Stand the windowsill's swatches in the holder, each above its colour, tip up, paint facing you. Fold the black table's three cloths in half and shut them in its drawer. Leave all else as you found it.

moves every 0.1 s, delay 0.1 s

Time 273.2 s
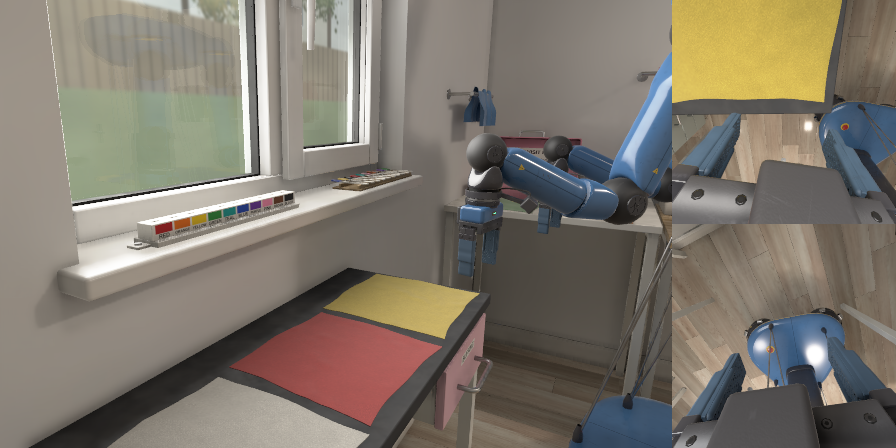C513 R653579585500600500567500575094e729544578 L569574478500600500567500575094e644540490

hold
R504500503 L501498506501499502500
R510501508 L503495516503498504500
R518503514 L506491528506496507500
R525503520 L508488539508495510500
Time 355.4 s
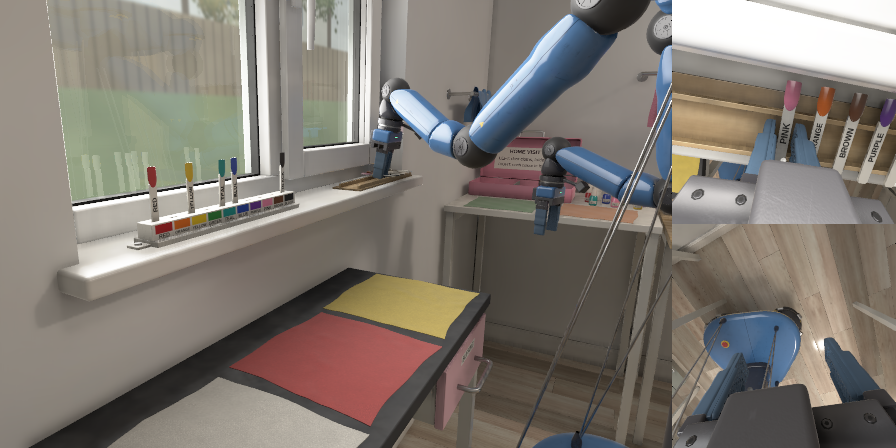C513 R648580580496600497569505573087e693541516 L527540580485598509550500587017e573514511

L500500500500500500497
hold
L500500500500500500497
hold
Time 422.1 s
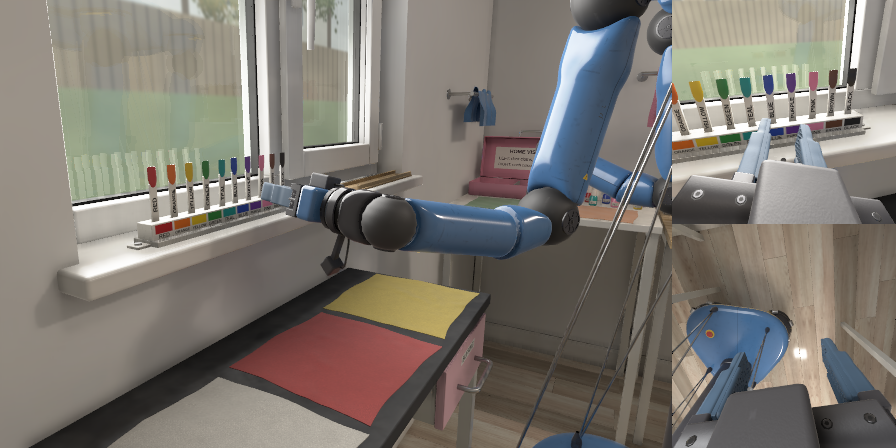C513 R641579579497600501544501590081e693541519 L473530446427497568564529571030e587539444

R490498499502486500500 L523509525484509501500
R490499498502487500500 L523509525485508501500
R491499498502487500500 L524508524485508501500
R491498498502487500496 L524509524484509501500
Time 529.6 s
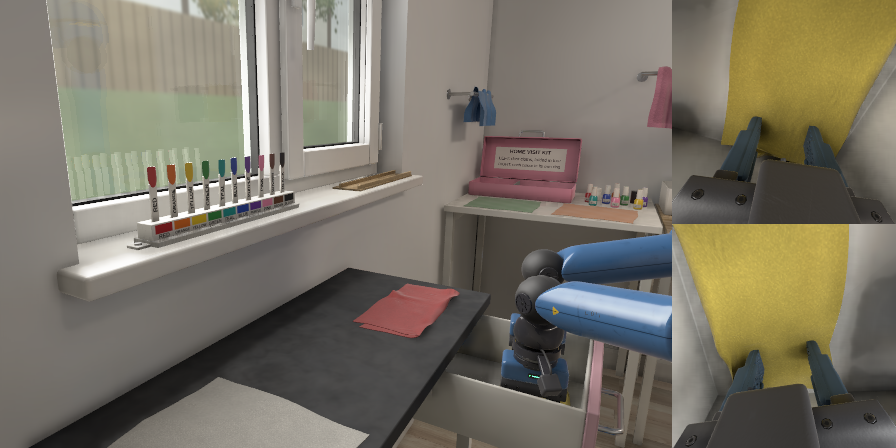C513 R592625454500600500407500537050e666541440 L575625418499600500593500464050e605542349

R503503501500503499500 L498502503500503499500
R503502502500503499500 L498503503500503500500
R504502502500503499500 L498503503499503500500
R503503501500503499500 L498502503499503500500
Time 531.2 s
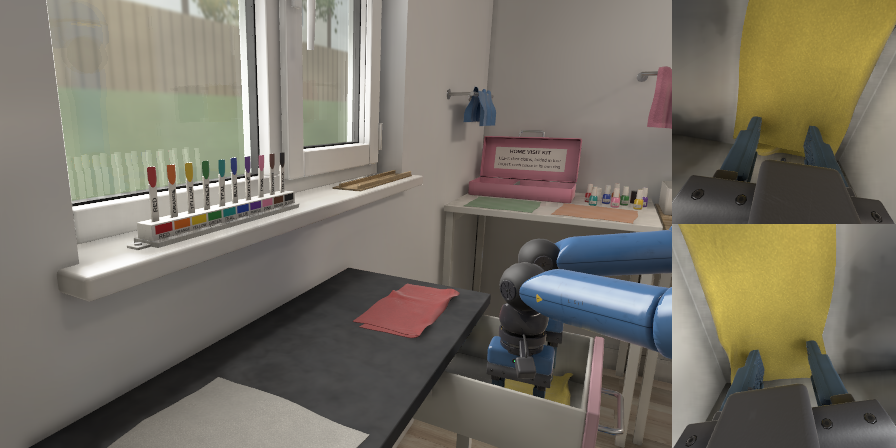C513 R593621457504600497411505546050e665541440 L571621422503600497587496451050e603541354

R499500506499502497500 L493499502498507496500
R500500507499502497500 L493500502498507496500
R500500506498502496500 L495501503498507497500
R499501505498503496500 L496501502499506497500
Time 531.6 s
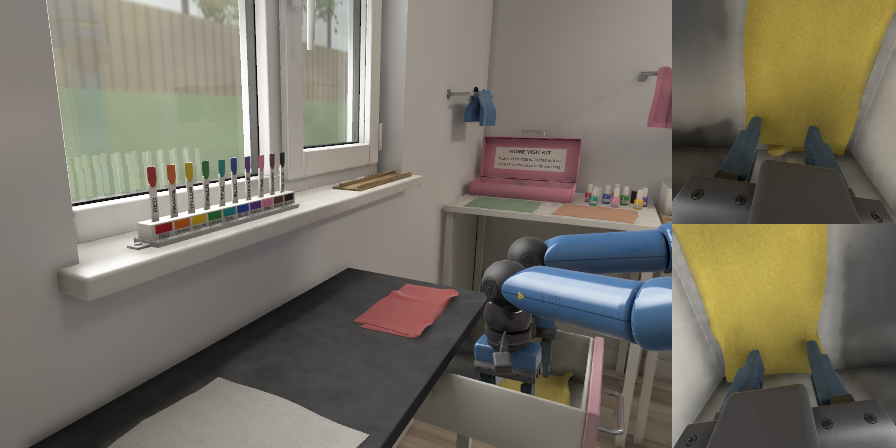C513 R592621460509599494413511548050e661542441 L569621423508599494581489442050e600541359

R500505504 L496505502499504498500
R499508502 L497509501
R499506501 L498506500
L500501499500500500500
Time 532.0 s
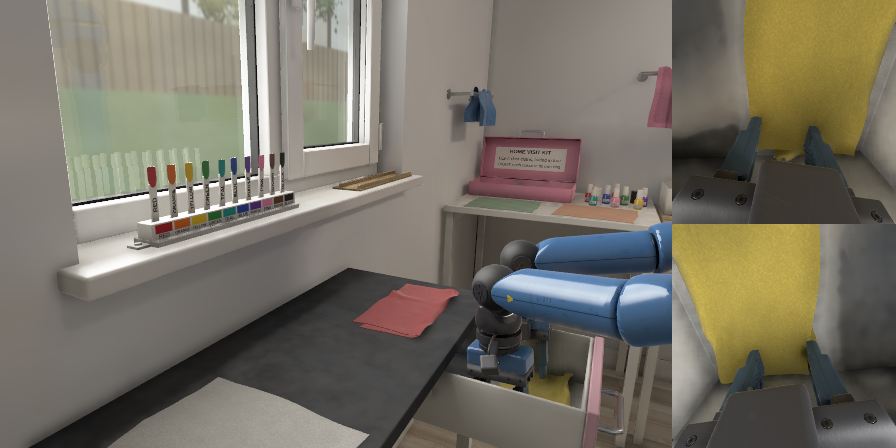C513 R592623461511599493414513550050e658542442 L567623423510599492578487439050e598540361

R501500500
L500500500
hold
hold
R499501500 L500501500
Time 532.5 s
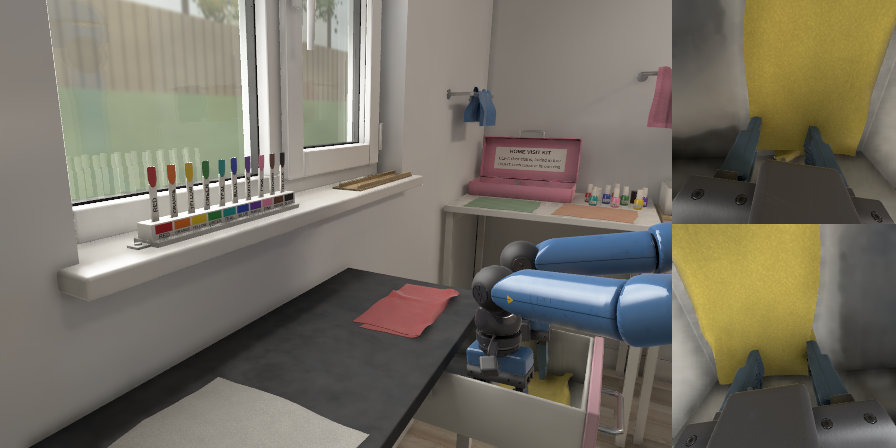C513 R592623462511599493414513550050e658542442 L567623423510599492578487439050e598540361

R498502500
L501501500
L501502500
R500501499
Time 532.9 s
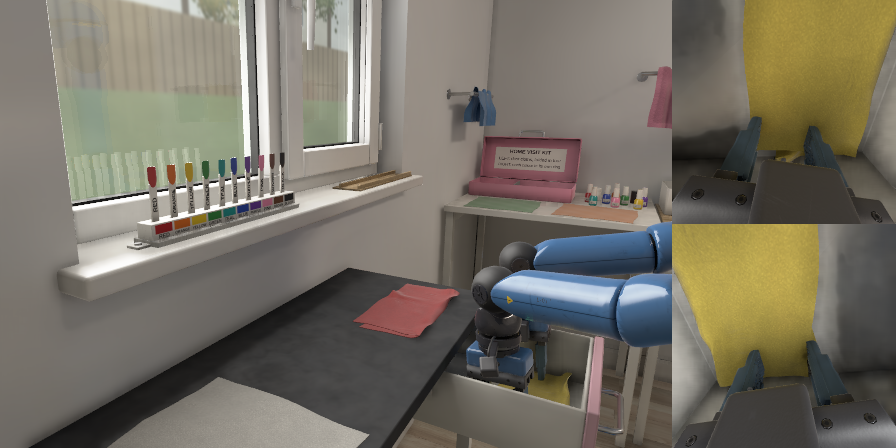C513 R592624462511599494414513550050e658542442 L567624423510599492578487439050e598540361

R500502499
hold
L500502499
hold
hold
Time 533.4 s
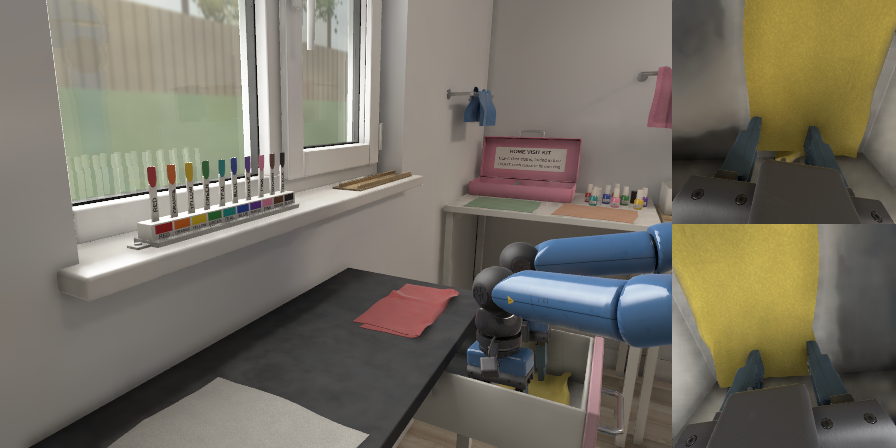C513 R592624461511599494414513550050e658542442 L567624423510599493578488439050e598540361

R500501500
hold
L501502498500499499500
L501502497500498500500
R500502500 L501502496499497500500
L501502496499497499500
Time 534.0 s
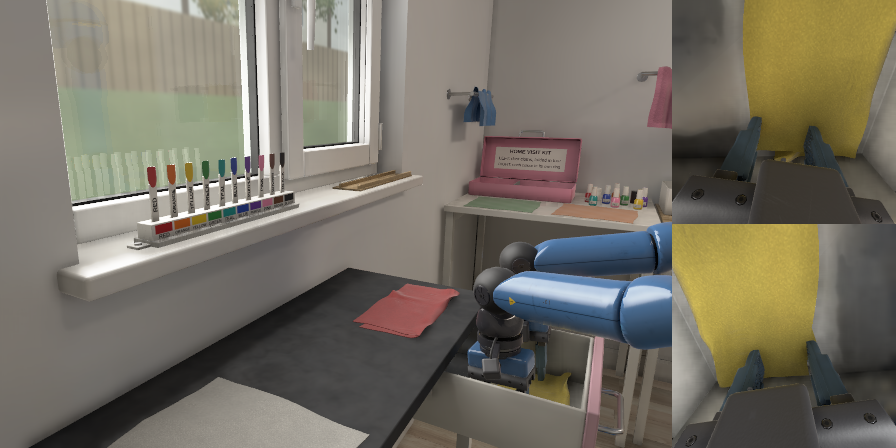C513 R591624461511599494414513550050e658542442 L568624423509599493580488441050e599541360

R500501500 L500502496499497499500
L500502495499497500500
L500502495500497500500
L501502495500497500500
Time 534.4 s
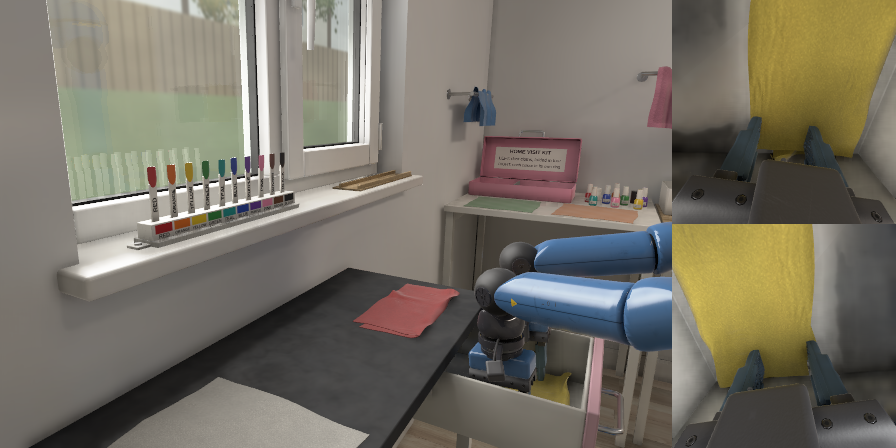C513 R591624461511599493414513550050e658542442 L568624422510599494582489444050e599541359

R501502500 L501502495499497499500
L501502495499497499500
R501501500 L500502495499497500500
L500503495499497500500
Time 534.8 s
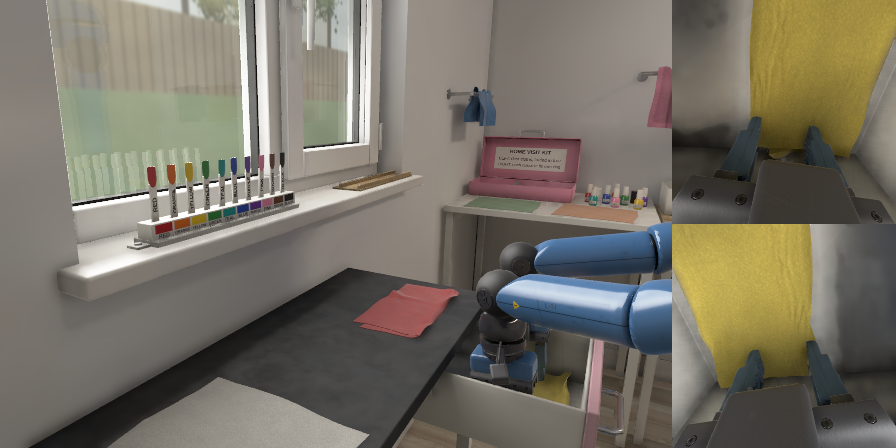C513 R591624461511599494414512550050e658542442 L568624420510599494584489447050e600541357

R501502500 L500502496499497500500
L501502495499497499500
hold
hold
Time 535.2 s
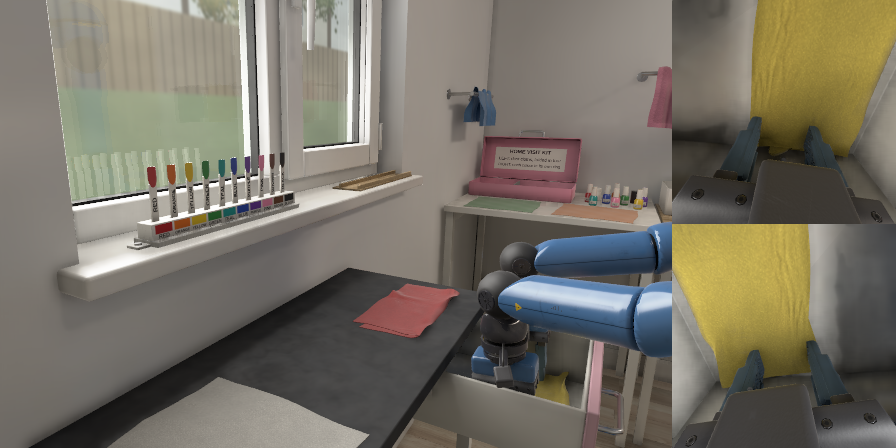C513 R591624461510599494414512550050e658542442 L568624419510599495586489450050e600541357

hold
R501494500501500500500 L501495498499499501500
R502485499501499501500 L501486499
R501475498501499503500 L501475502501500502500
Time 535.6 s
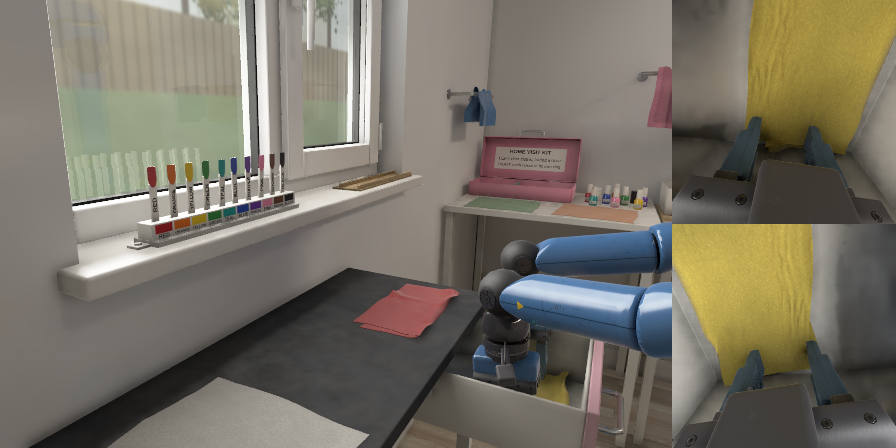C513 R592621461510599495414511549050e660542441 L568621419509599494586489451050e601541355

R500468499502500504500 L500468503502500504500
R499461500503500505500 L500461504503500505500
R497456501504500505497 L499456505503500506497
R494455503503500504500 L496454507502500505500
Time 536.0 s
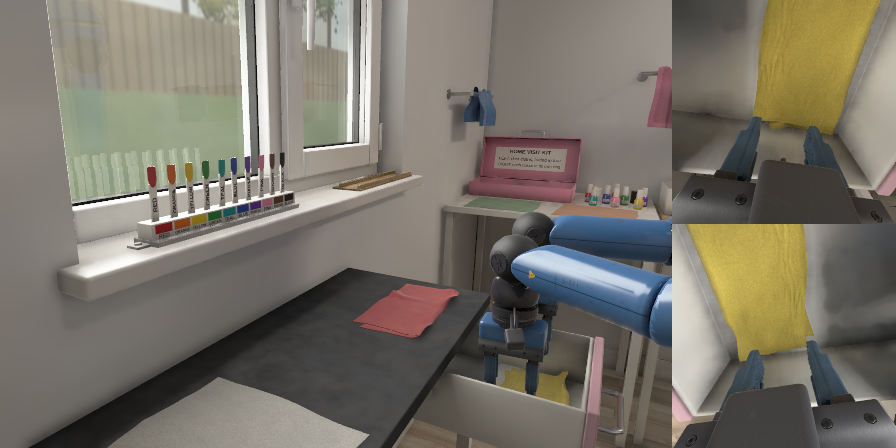C513 R591604461502600499413502549050e667541440 L568604421502600498587498450050e604542351

R492456505502500503500 L493456508502500503500
R492462506501500502500 L492463507501500502500
R493470506501500501500 L493471506501500502500
R494479504501500501500 L495479505
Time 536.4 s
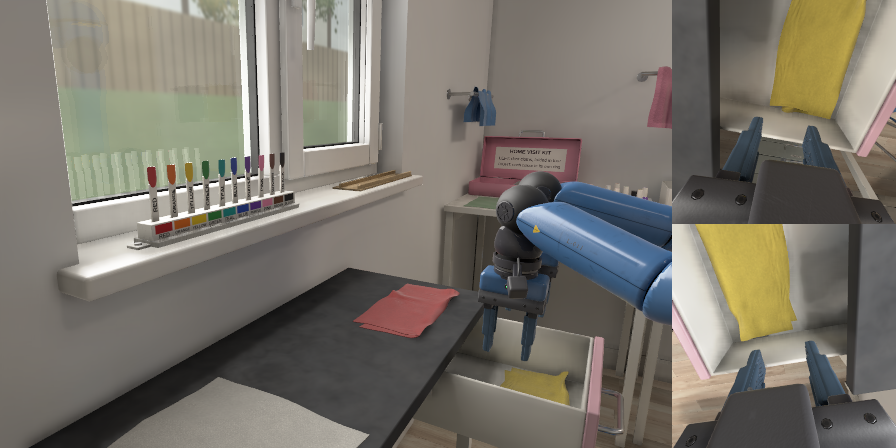C513 R588587463498600501413498549047e665541440 L565587423497600501587503451047e603541353

R496486502 L497486503
R499493501 L499493501
hold
hold
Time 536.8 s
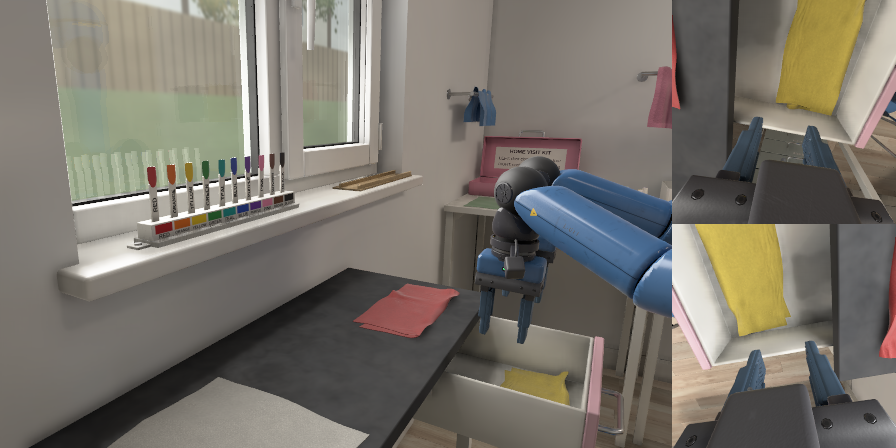C513 R587583464498600502413497549047e663542440 L564584424497600501587503450047e602541354

R495499504500500500497 L495498503500500500497
R489497508 L489496508
R482494512 L482494513
R477493515500500500496 L477492517500500500496
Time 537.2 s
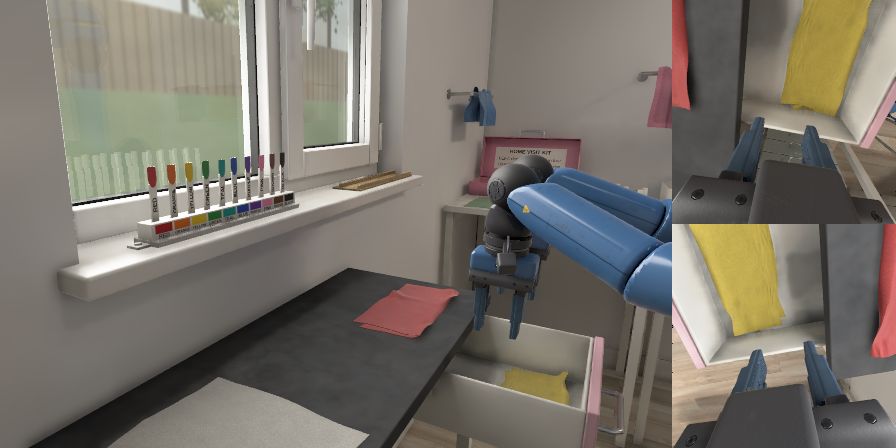C513 R583582467498600502413497549044e658542442 L560582427497600501587503451044e599541359

R471492520500501501500 L471491521
R468493523500501501497 L467492524500500501497
R466496524 L466495524
R467500524 L468499524501500500500
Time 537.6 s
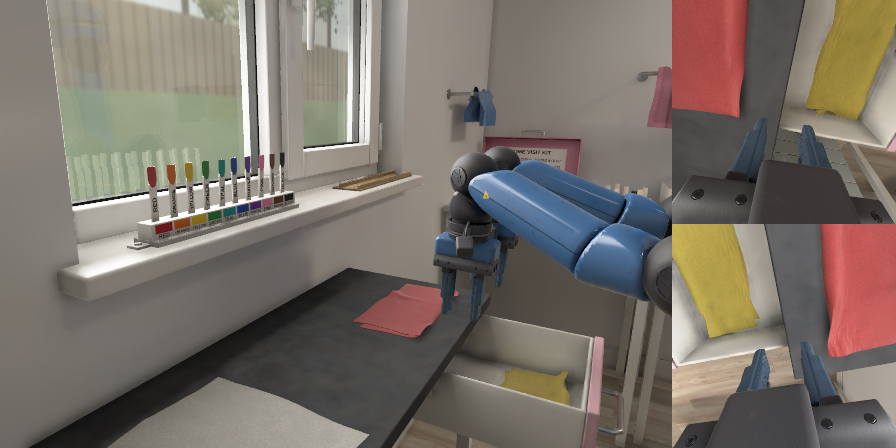C513 R569579477497600502414497550037e643540448 L546579437497600501587503450037e590537371

R473502520 L473502520
R479502515 L479503515
R485502510 L485502510
R491501507500500500497 L491501507500500501497
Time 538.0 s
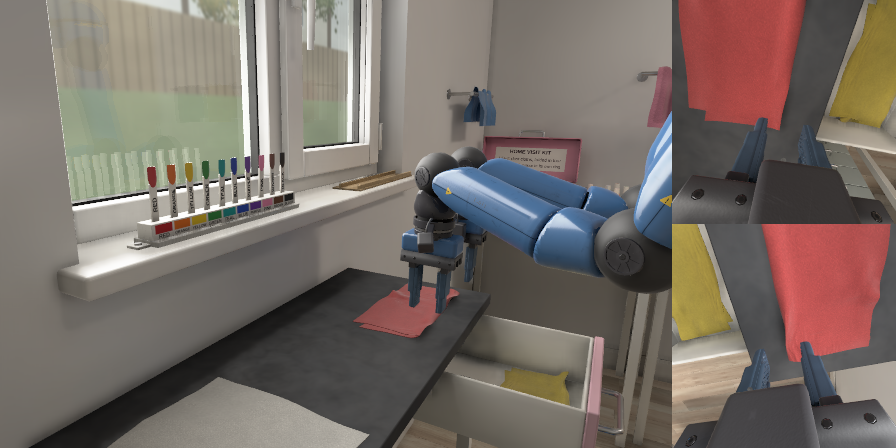C513 R558580484497600501413497550037e633537453 L536580445497600502587503451037e583533379

R496500503 L496501503
R499500500 L499500501
hold
hold
hold
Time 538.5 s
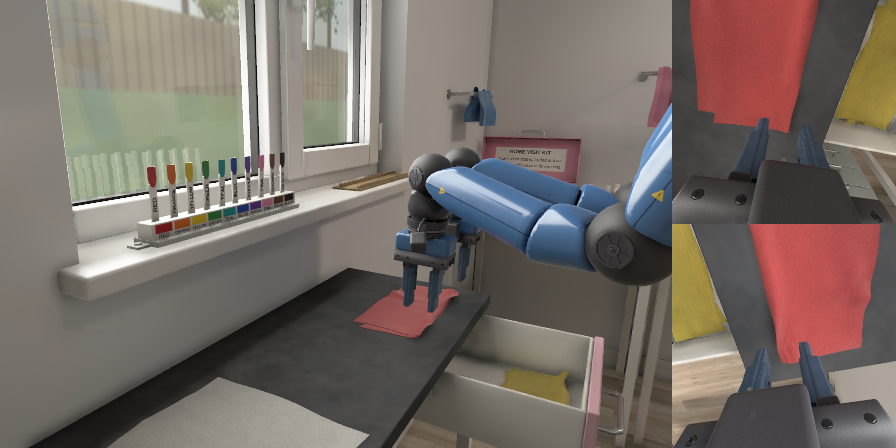C513 R557581485497600501414497550034e631537453 L535580445497600501587504450034e582533380

hold
R502506501 L501505501500500499503
R503512501501499501500 L501512502500500499505
R504516502 L501516502499500499500
R504517502501500501500 L502517502499501498506
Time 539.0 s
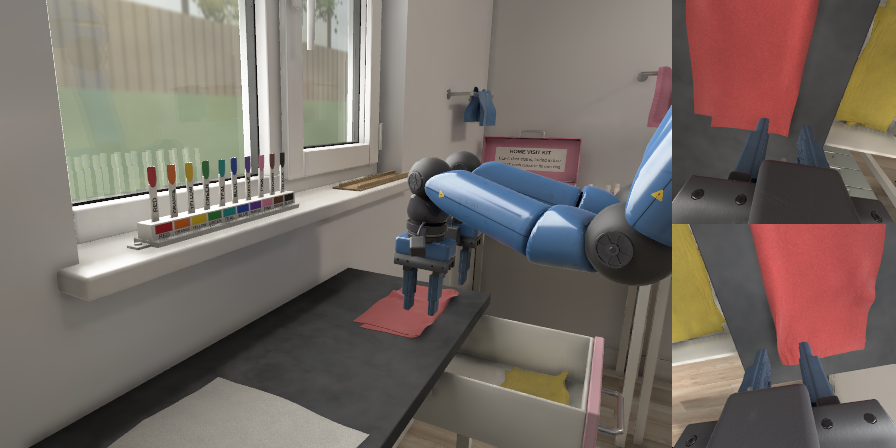C513 R558584485496600502413496549034e633537453 L535584446498600501587502450039e582532381

R503515501 L501515502
R502510501 L500510501500500499500
R502505501 L501505501
hold
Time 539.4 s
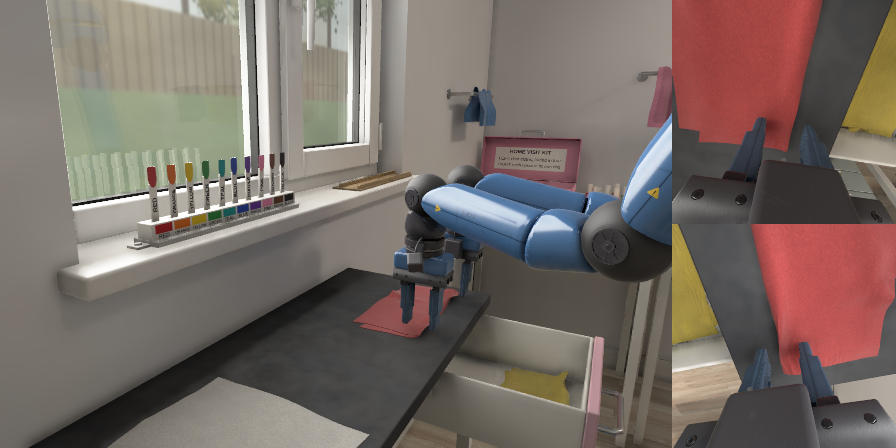C513 R559590486496600503413495549034e635538452 L535590447500600500587500450040e582532381

hold
L500499500
hold
R500500499 L500501499
R500501499
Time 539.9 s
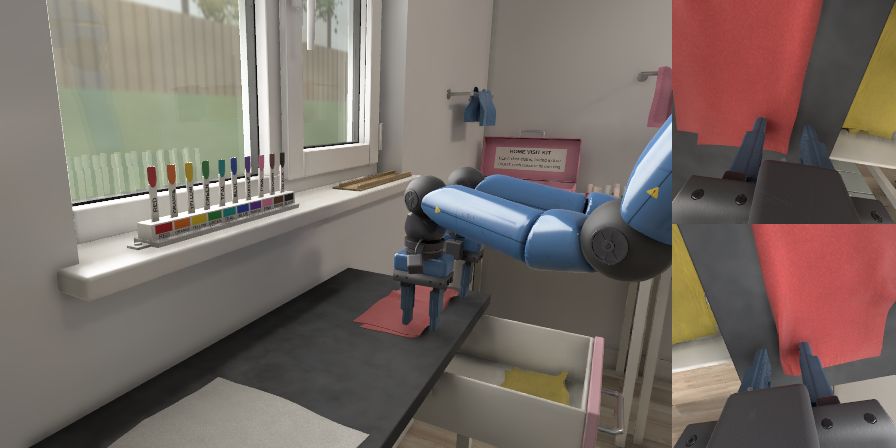C513 R559590486496600503413495549034e635538452 L535590447500600500587500450040e582532381

R500501500 L500501500
R500501500 L500501500
R500500500500500501500 L500502500
R500500500 L500503500
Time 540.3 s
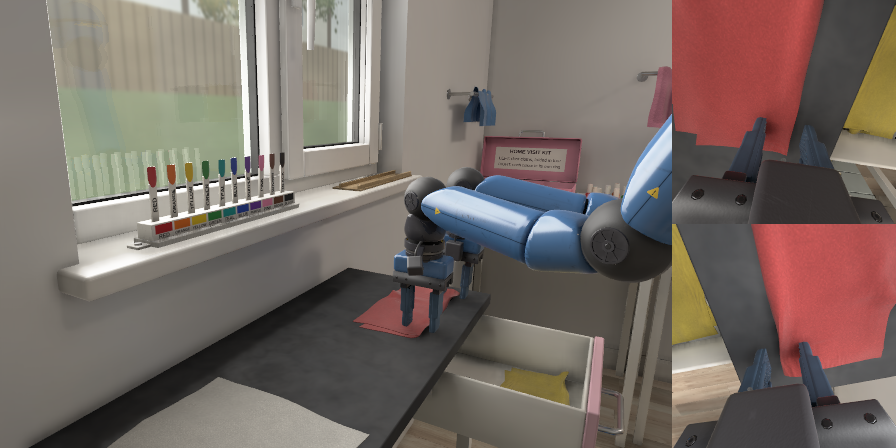C513 R559591486496600503413495549034e635538452 L535591447500600500587500450040e582532381

R500501500 L500503500
hold
hold
R500500500500500500495 L500501500500500500493
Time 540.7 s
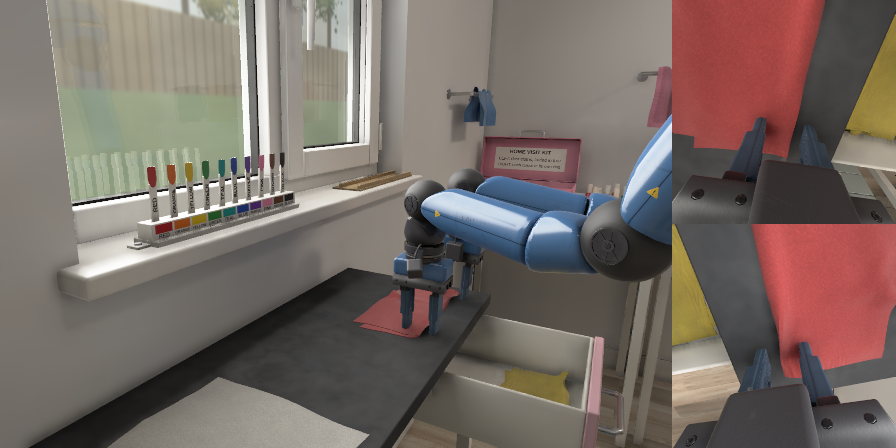C513 R559591486495600503413494549034e635538452 L535592447500600500587500450040e582532381

R500501500
hold
hold
R500500500
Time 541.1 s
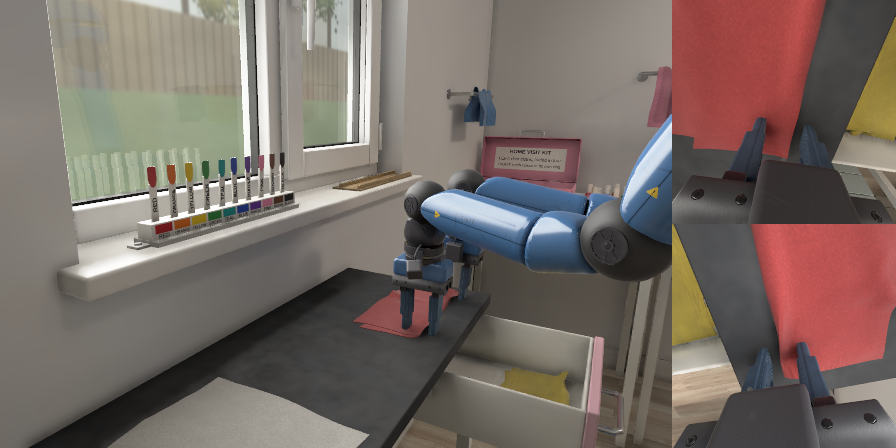C513 R559591486495600503413494549029e635538452 L535592447500600500587500450033e582532381

R500501500 L501501500
R500501500500500500495 L500502500500500500494
R499501500
R499501501500500500495 L499502500500500500490
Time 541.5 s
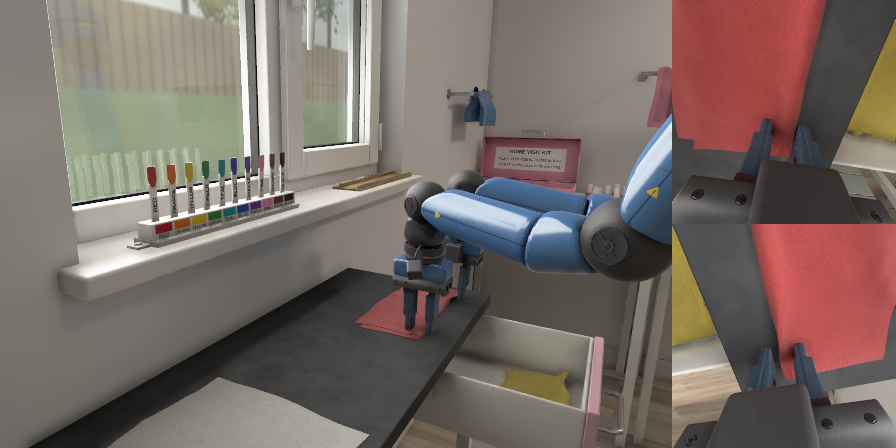C513 R559592486495600503413494549024e635538452 L535592447500600500587500450027e581532382

R498500501 L498502501500500500490
R498501501500500500493 L498502501499500500495
R498501501 L497502501
R498501502500500500494 L497502501500500500493
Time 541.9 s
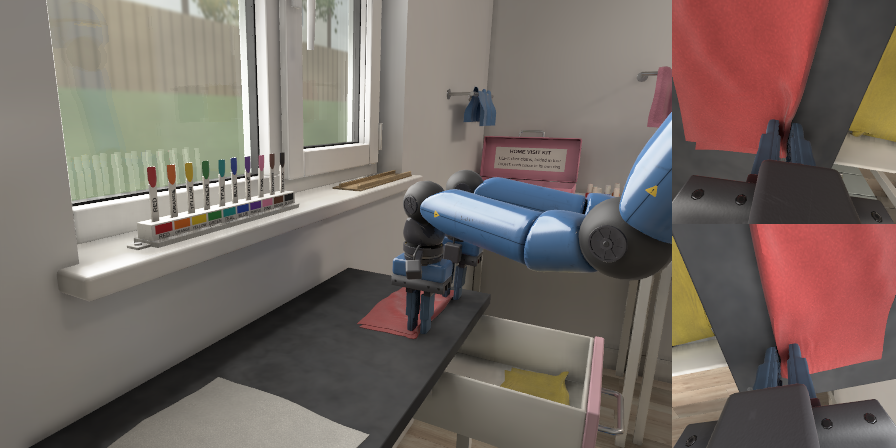C513 R559592486495600503413494549012e634538452 L535592447500600500587500450013e581531383

R498501502500500500494 L497502501500500500493
R497502501 L497503501
R495503502 L495503502
R494502503 L493503503
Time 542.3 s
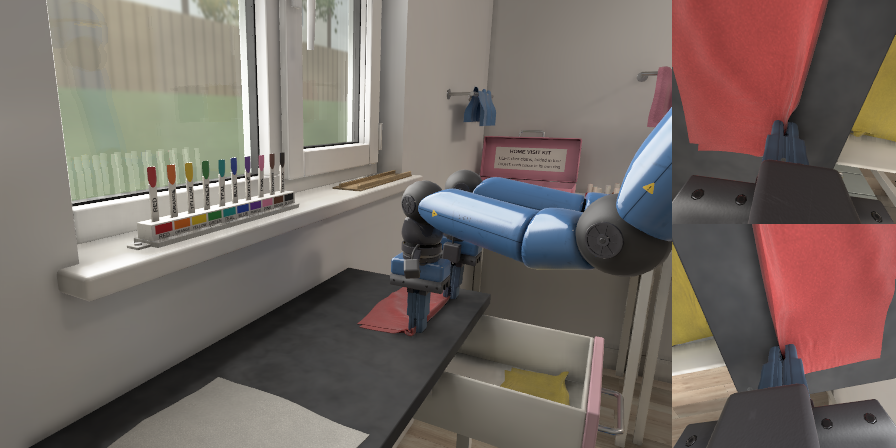C513 R558592487495600503413494550005e633537453 L534592448500600500587500450003e580531383

hold
R497503501
hold
R499502500499500500495
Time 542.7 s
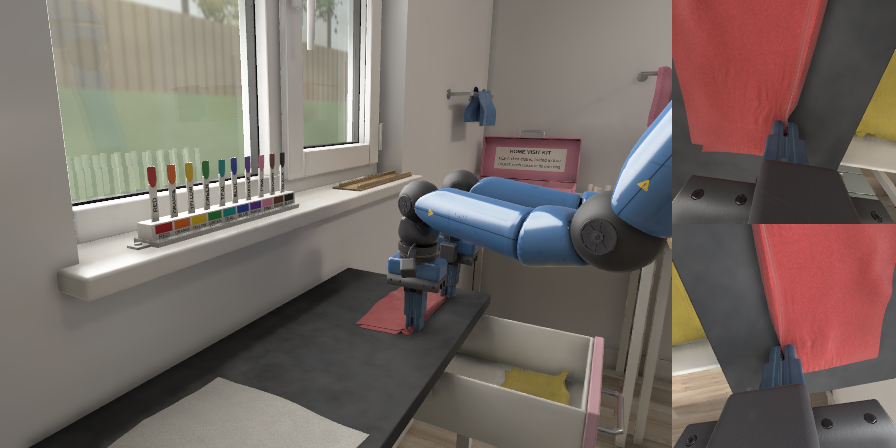C513 R557592487495600503413494549003e632537453 L533592449500600500587500450003e579530384

hold
hold
R499497499500500499510
R499494498500500498530
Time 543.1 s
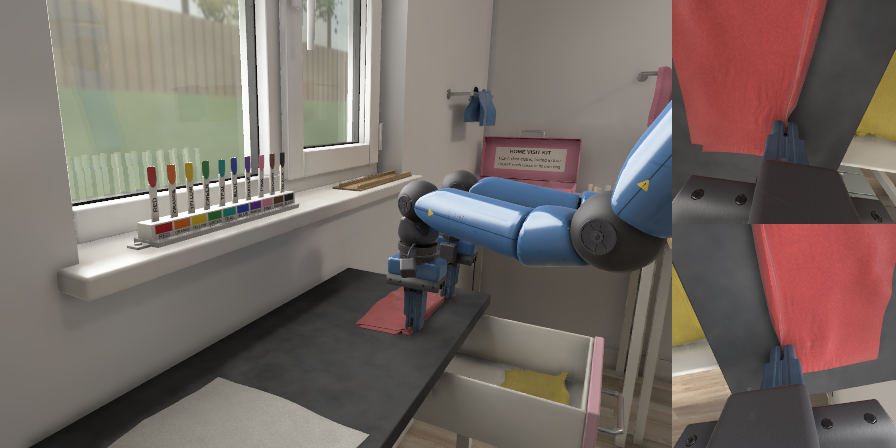C513 R557592487495600502413495550002e632537454 L533592449500600500587500450003e579530384

R498495497
R497498498
R498499499
hold
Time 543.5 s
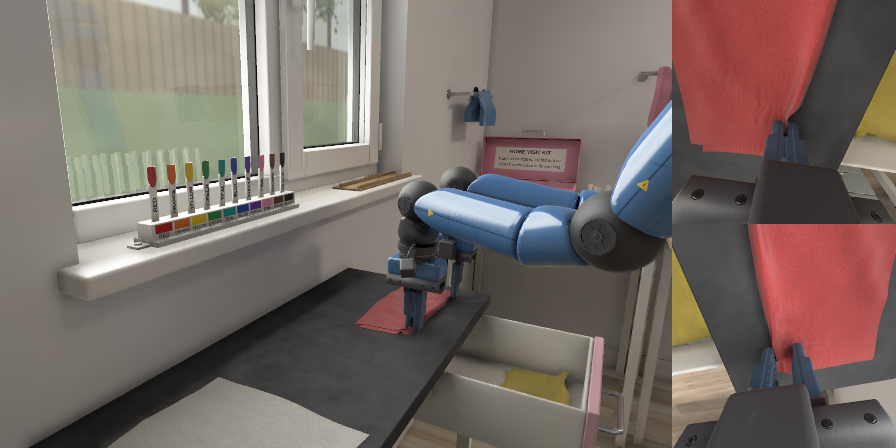C513 R556590486496600502413496549032e631537454 L533592449500600500587500450003e579530384

hold
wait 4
R499501501
hold
hold
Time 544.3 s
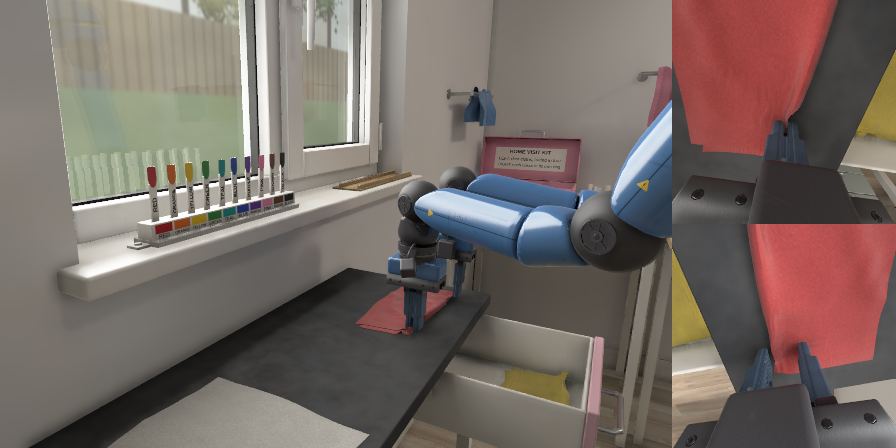C513 R556590486496600502413496550032e631537454 L533592449500600500587500450003e579530384

hold
R499501500
R499502500
R499503500
hold
R499502500
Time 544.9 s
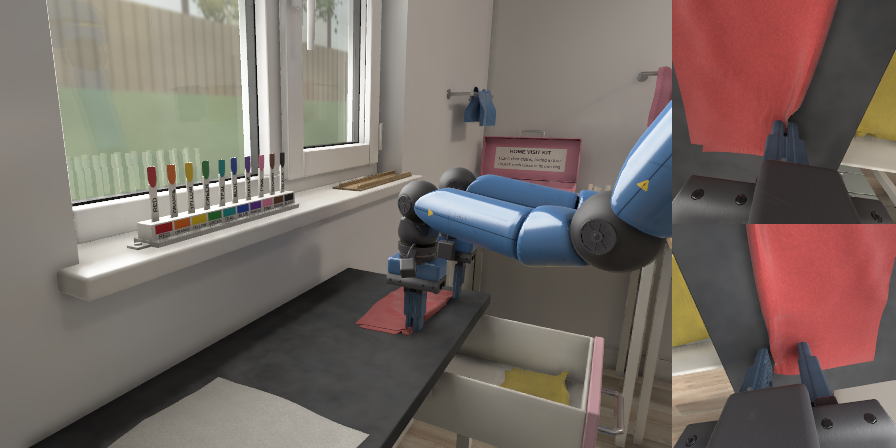C513 R556591486496600502413496550032e631537454 L533592449500600500587500450003e579530384

R499502500
R499502500
R499502501
R499502501
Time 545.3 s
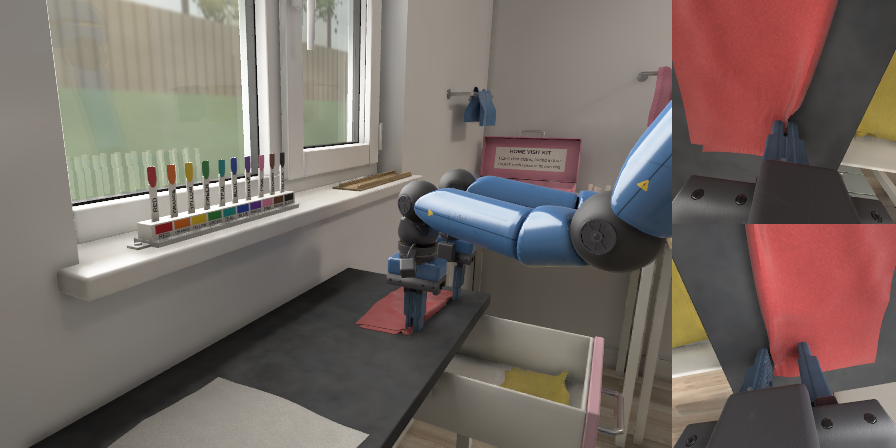C513 R556591486496600502413496550032e631537454 L533592449500600500587500450003e579530384

R499502500
R500502500
R500503500
R499502500500500500496
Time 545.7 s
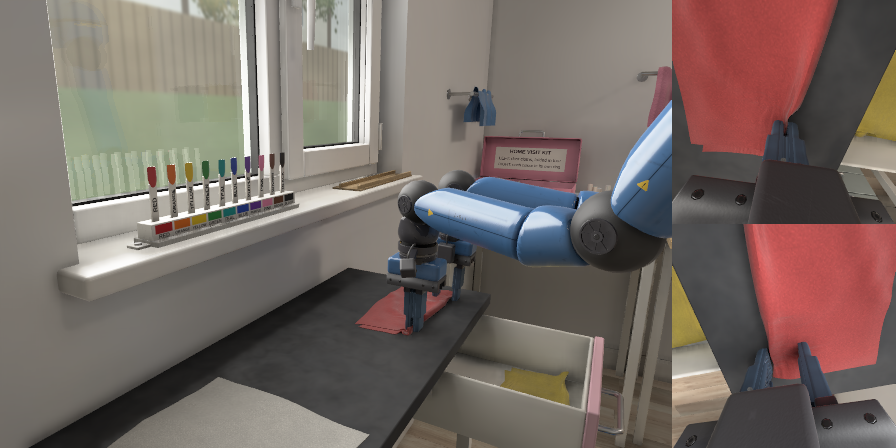C513 R556592486496600502413496550032e631537454 L533592449500600500587500450003e579530384

R499502500
R499503501500500500495
hold
hold
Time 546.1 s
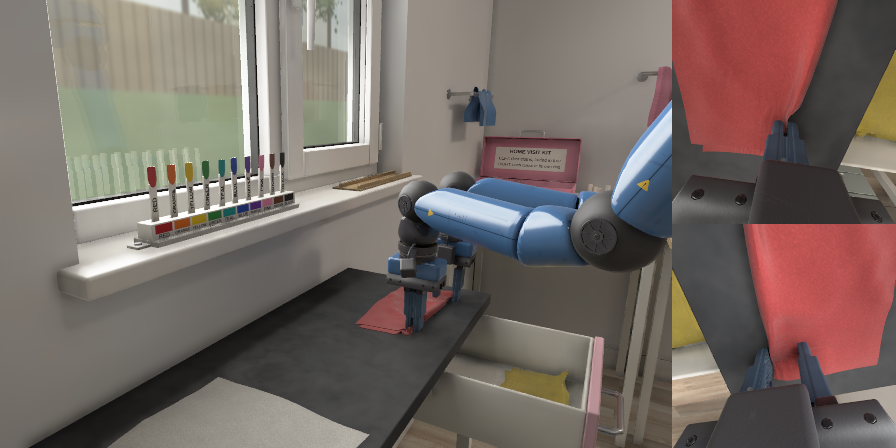C513 R556593486496600503413495549027e631537454 L533592449500600500587500450003e579530384

R500504500
R500504500500500499495
R499504501
R499504501499500499494
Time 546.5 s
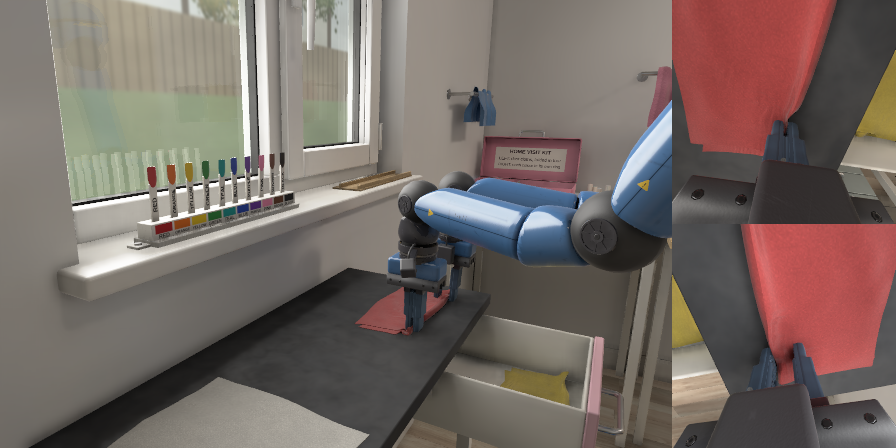C513 R555593486496600503413495549022e631536454 L533592449500600500587500450003e579530384

R498504501
R498504501
hold
R498504501
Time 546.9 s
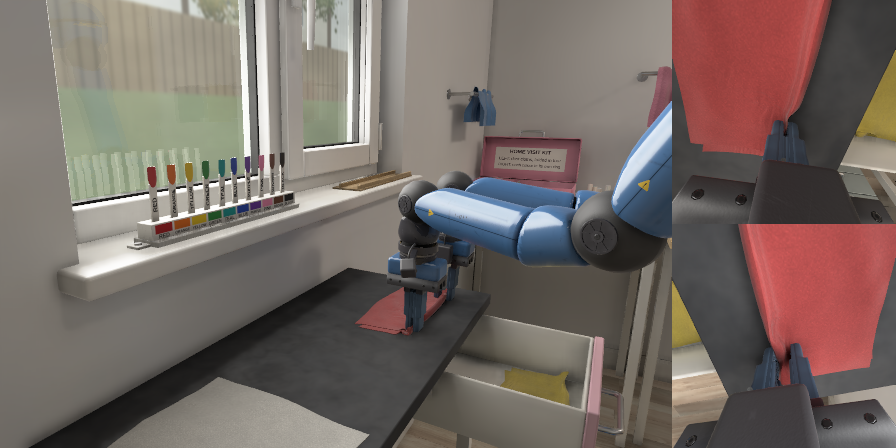C513 R555592487497600502413496550016e630536454 L533592449500600500587500450003e579530384

hold
L498503500500500500495
hold
hold
hold
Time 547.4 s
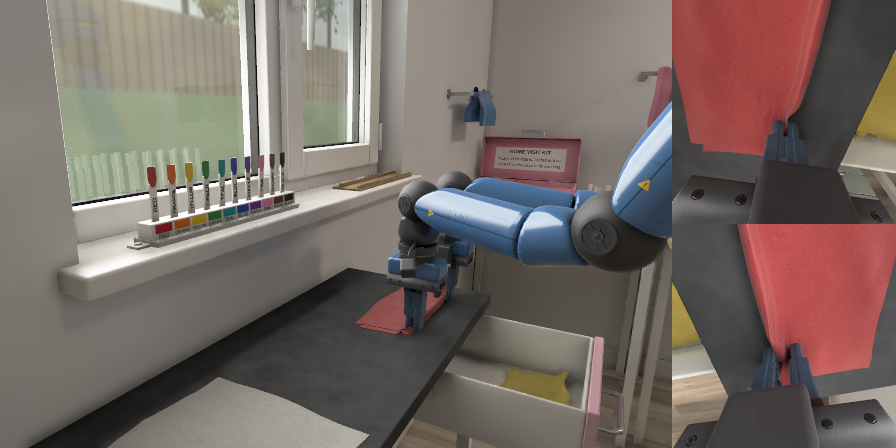C513 R555592487497600502413496550016e630536454 L533592449500600500587500450002e579530384

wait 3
R498503501500500500496
hold
R497503502500500500492
R497503502500500500492
R497503502
